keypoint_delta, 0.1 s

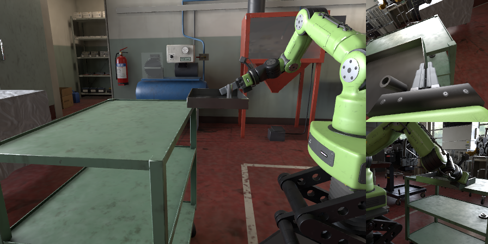R 171 149 1083, -90 42 6, 13 13 98, 7. Camera 936, 0 25 97, 100 1 0

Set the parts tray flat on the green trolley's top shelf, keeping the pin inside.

R446490500501498504499497490
